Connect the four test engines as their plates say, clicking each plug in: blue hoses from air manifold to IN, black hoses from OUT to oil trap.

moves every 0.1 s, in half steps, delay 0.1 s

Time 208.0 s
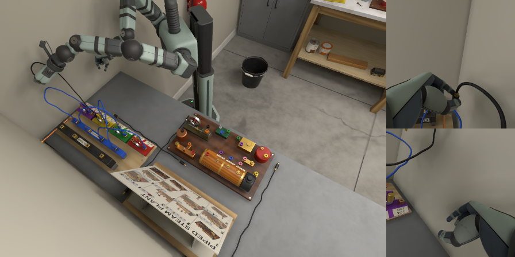C559 R360706479473592473406480527013t513521604i513557605m506536562r492534555e414628535 L315665418424560525531499595003t512472604i513450605m506462552r491464547e427647440

R536508545533486495500 L520498441501490502500
R538508544533486495500 L520500441501490502500
R538508544531486497500 L520500441500490500500
R536508545531484497500 L520500441500490500500
R535508544530486495500 L520504446500490500500
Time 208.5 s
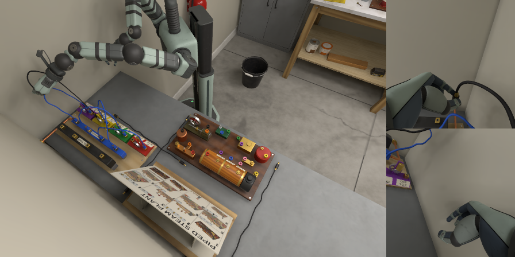C559 R370709491478598499403478507013t513521604i513557605m506536562r492534555e420625538 L319665401422560518521499598003t512472604i513450605m506462552r491464547e429648434

R534508539529488497500e497498505 L518512450500490503500
R527506532523490496500e487504503 L514528461500492503500
R518504521516492497500e487504503 L509546471500492500500
R509502513510496499500e493504498 L504564486500494500500
R504502507 L502578496500496500500
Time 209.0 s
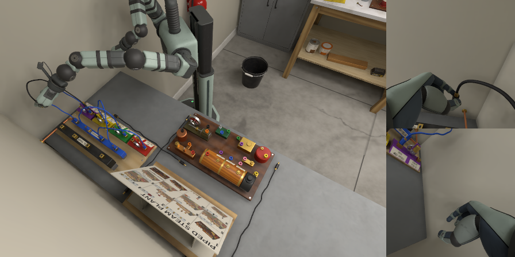C559 R378710501481596520402482491013t513521604i513557605m506536562r492534555e421624540 L323671388420559511513499599003t512472604i513450605m506462552r491464547e430650429

L502584499500496500500
L502580499
L501570502
R503498503 L501556502500498500500
R503498503 L503534503
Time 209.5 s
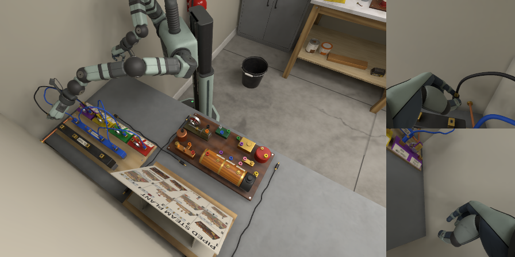C559 R378711501480596521402482490013t513521604i513557605m506536562r492534555e420624540 L322692387420559509510499599003t513472604i513450605m506462552r491464547e430656422

L503518503
L503506503
hold
hold
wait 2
L500496503
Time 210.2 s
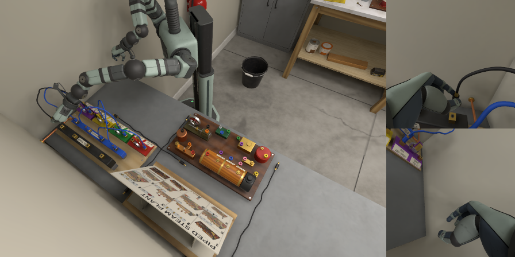C559 R378711501480596521402482490013t513521604i513557605m506536562r492534555e421624540 L322698387420559508509499600003t513472604i513450605m506462552r491464547e430658422

hold
hold
L503496503
hold
L503502503
L503524503
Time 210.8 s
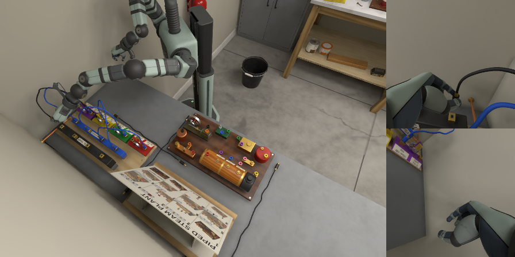C559 R378711501480596521402482490013t513521604i513557605m506536562r492534555e421624540 L322697387420559508509499600003t513472604i513450605m506462552r491464547e429658422

L503544503
L503542503
L503528500
L503512503
L503502503
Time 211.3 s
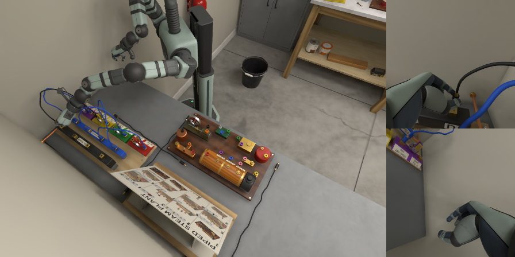C559 R378711501480596521402482490013t513521604i513557605m506536562r492534555e421624540 L322706386420559508509498600003t513472604i513450605m506462552r491464547e429661420

hold
hold
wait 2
L501500502
L501504502
L501510502
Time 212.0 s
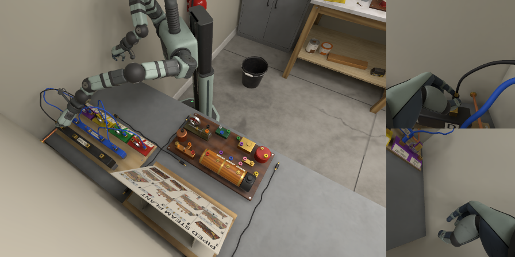C559 R378711501480596521402482490013t513521604i513557605m506536562r492534555e421624540 L322707386420559508509499600003t513472604i513450605m506462552r491464547e429661420

L501514502
L503510503
L503506503500500500500t500489496i502510496
Lt499486495i502513495
Lt500484494i503515494
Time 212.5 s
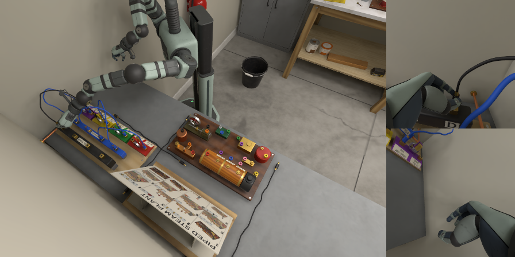C559 R378711501480596521402482490013t513521604i513557605m506536562r492534555e420624540 L322709386420559508510499600003t514471604i513450605m506462552r491464547e428662420

Lt500482493i503518493
Lt500480492i504520491
Lt500478490i504522489
L503510503
L504518505
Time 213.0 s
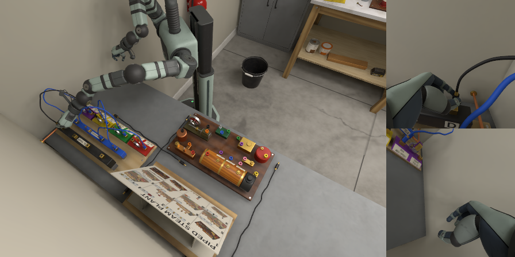C559 R378711501480596521402482490013t513521604i513557605m506536562r492534555e420624540 L322709386419559509510499600002t514471604i513450605m506462552r491464547e428663420

L502522506
L501522504
L500512503
L503504503
L503502503
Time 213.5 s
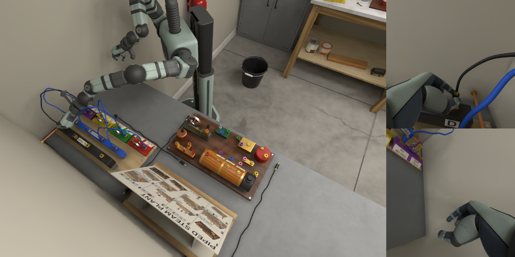C559 R378711502480596521402482490013t513521604i513557605m506536562r492534555e420624540 L322710386419558508509499600002t515470603i514450605m506462552r491464547e428663419

hold
hold
L503502503t500489496i502512496
L500498503t501500500i500501500
L501488502t500501500i500499500
L501480502
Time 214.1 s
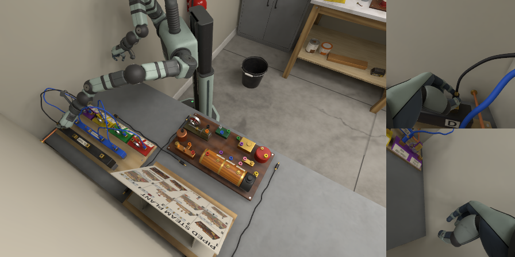C559 R378711501480596521402482490013t513521604i513557605m506536562r492534555e420624540 L322710386420559509510499600003t514471604i514449605m506462552r491464547e428663420

L501476502t500500499i500500499
L501478502t500501500i500499500
Lt500503500i500498500m500501502r500501501
Lt499504501i499498501m500501505r500501504
Li499498501m500502506r500502506
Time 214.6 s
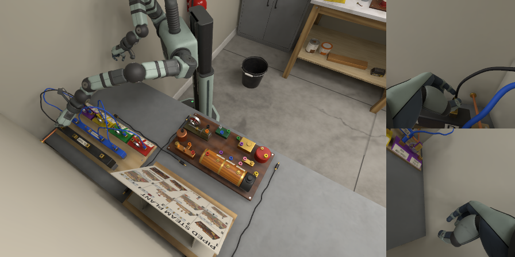C559 R378711501480596521402482490013t513521604i513557605m506536562r492534555e421624540 L322706386420559509509498600006t514473604i514447605m506462553r491464547e429661420

L503498503i499498500m500501506r500502506
Lt499502500m500502504r500501504
Lt499499500i500503500m499500504r500500503
L501496502t499495500i500504500
Lt500496500i500504500r500500501
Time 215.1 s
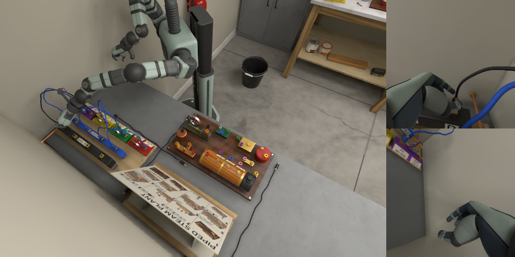C559 R378711501480596521402482490013t513521604i513557605m506536562r492534555e421624540 L322706386420559509510498600009t513476604i513445605m506465560r491466555e429661420

Lt500496500i500505500m500499501
L501498504t500496500i500505500
Li501505500
L503500503t500496500i501506500
L503502503t500496500i501503500
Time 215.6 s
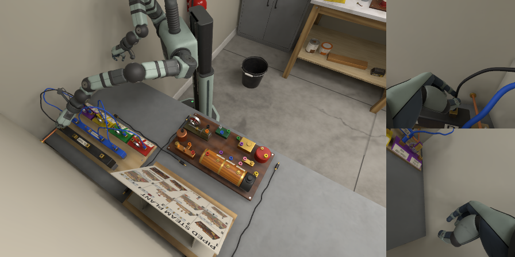C559 R378711501480596521402482490013t513521604i513557605m506536562r492534555e421624540 L322706386420559509510498600000t513470604i513452606m505463562r491466556e429661420

L503506503t500497499i500505498
L503512503t501488496i502514495m500500498r500500498
L504518505t501480493i503519492m500500497
L504524505t501477492i504520491r500500497
L503528503m500500497
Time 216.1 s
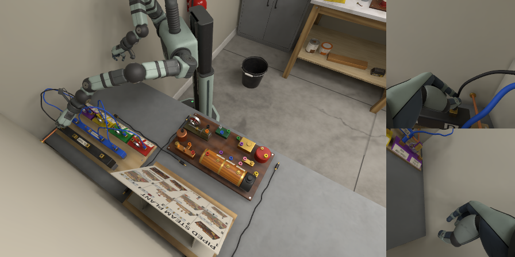C559 R378711502480596521402482490013t513521604i513557605m506536562r492534555e420624540 L322706387419558508510499600000t514470605i514456606m505463561r491466554e429661420

L503528500r500500498
Li504522490m500500497r500500498
Lt501479491r500500498
Lm500500497r500500498
L503528500
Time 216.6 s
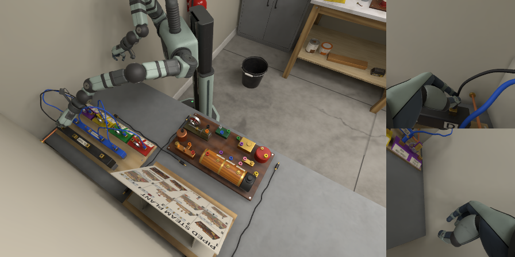C559 R378711502480596521402482490013t513521604i513557605m506536562r492534555e420624539 L322707387418557508510499600000t514468605i514455606m505463557r491466551e429662420

L503538497m500500498r500499498
L506548495
L505552493t500480492i504521491m500499498r500499498
L502552499t496486495i502514494m500499499r500499499
Lt494490497i501509497m500500501
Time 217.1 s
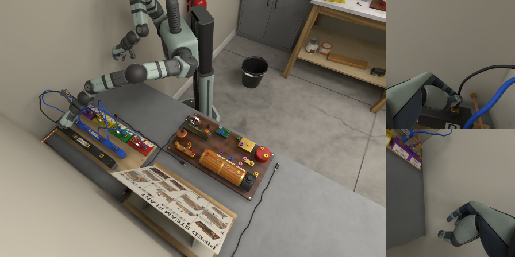C559 R379710502480596521402482490013t513521604i513557605m506536562r492534555e420624539 L323708386417556508509500600000t519469605i514457606m505463554r491465548e429663419

L501548504m500501503r500500502
L498538504
L498526504
L497508503m500500502r500501502
L497498503
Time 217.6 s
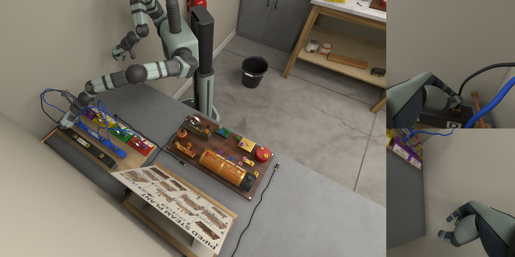C559 R379711502480596521402482490013t513521604i513557605m506536562r492534555e420624539 L323709386418557508509499600000t518470606i514458605m505463556r491465550e429663419

L498498504
hold
hold
hold
hold
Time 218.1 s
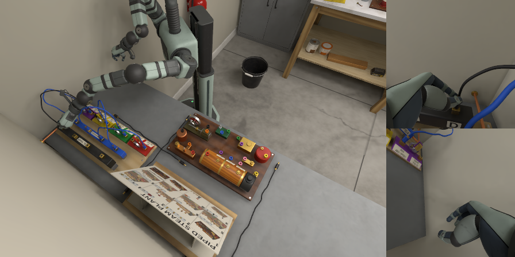C559 R378711501480596521402482490013t513521604i513557605m506536562r492534555e420624540 L323708386420559509510499600000t516470605i514458605m505463558r491466551e429662419

hold
Lt498492497i501504498m500500501r500500501
Lt498500499i499495500m500500503r500500503
Lt498508499i499486500m500500504r500501504
Lt498510499i498484500m500500504
Lt498510499i499484498m500500502
Lt499505500i499492499
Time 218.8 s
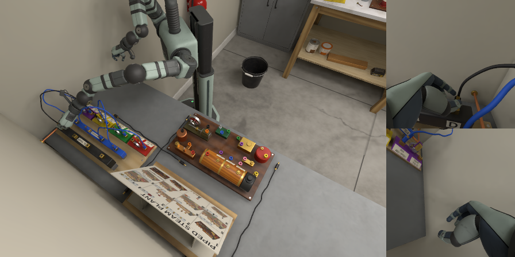C559 R378711501480596521402482490013t513521604i513557605m506536562r492534555e420624540 L323709386420559509510498600009t513476604i513446605m505463562r491467555e429662419

Lt500501500i500498500
Li500501501
L503496503
L504496502
L508490503
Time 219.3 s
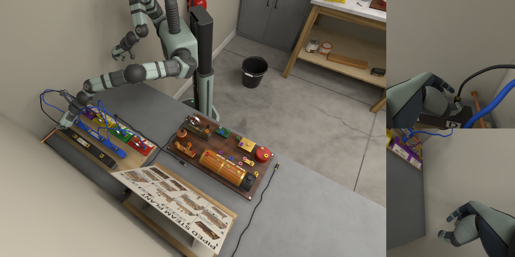C559 R378711501480596521402482490013t513521604i513557605m506536562r492534555e421624540 L323709386420559509510499600014t513479604i513442605m505464562r491467555e429662419

L518482506
L525472508
L532464510
L538452510
L538440510
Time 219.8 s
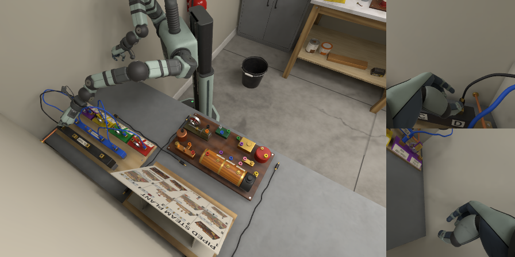C559 R378711501480596521402482490013t513521604i513557605m506536562r492534555e421624540 L329702387420559508509498600014t513479604i513442605m505464562r491467555e434656417

L538428510
L539418512
L540414510
L540412510
L536418511
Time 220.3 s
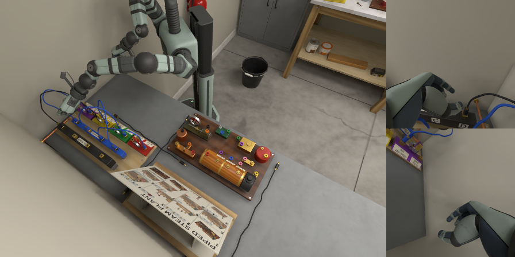C559 R378711501480596521402482490013t513521604i513557605m506536562r492534555e420624540 L339682389420559508509498600014t513479604i513442605m505464562r491467555e446645417

L532428510
L525446508
L516464507
L510480505
hold
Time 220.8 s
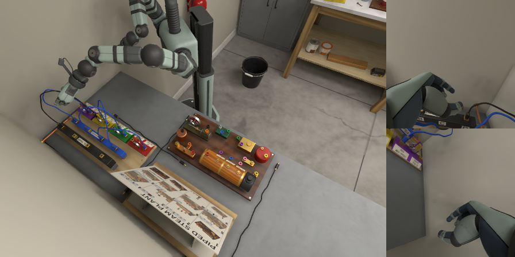C559 R378711501480596521402482490013t513521604i513557605m506536562r492534555e420624540 L346667391420559509510498600014t513479604i513442605m505464562r491467555e454638419

hold
L500498503
hold
B499500502
B495503509
B488507521
B479511535
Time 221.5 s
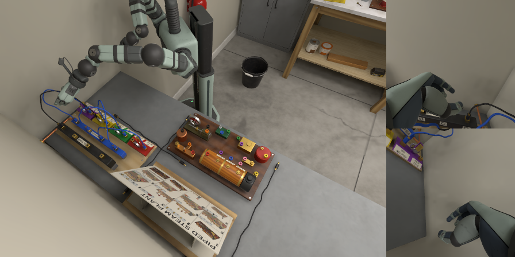C559 R378711500480596521402482489013t513521604i513557605m506536562r492534555e421624539 L347667389420559508508498600014t513479604i513442605m505464562r491467555e456638419

B472515548
B466518558
B461520566
B458521571
B457522574
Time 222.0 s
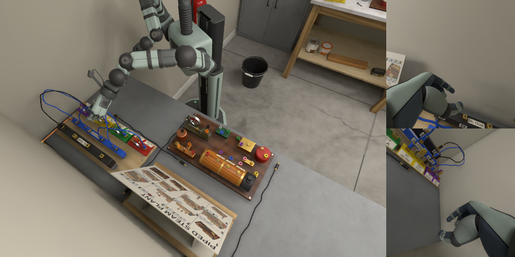C559 R402711481477596517406482471013t513521604i513557605m506536562r492534555e436624527 L392667365420559493490498599014t513479604i513442605m505464562r491467555e493637415

B456522576
B458521572
B461519567
B466517559
B472515550
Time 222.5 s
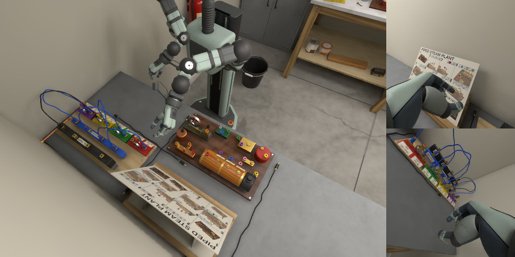C559 R441710461472596510417482447013t513521604i513557605m506536562r492534555e460624514 L462667347424559471463498593014t513479604i513442605m505464562r491467555e545638422

B479512538
B486507524
B494503510
hold
hold
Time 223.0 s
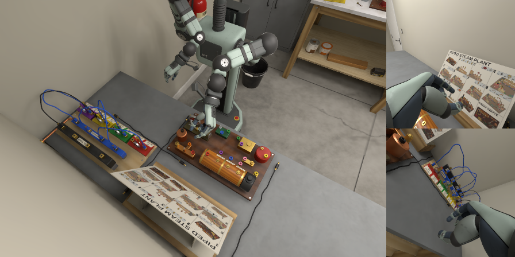C559 R459711455472596507424482437013t513521604i513557605m506536562r492534555e472624511 L494667345428559462452498588014t513479604i513442605m505464562r491467555e567638429

hold
hold
hold
hold
hold
